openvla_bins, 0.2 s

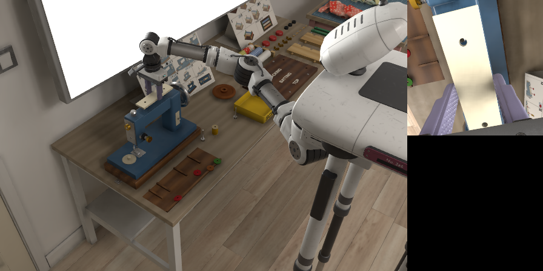R -192 -162 1656, -1 74 67, -80 -41 44, 44. Base. Camera 1266, 0 -75 -66

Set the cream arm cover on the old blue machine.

129 133 132 127 126 127 87 128 128 128
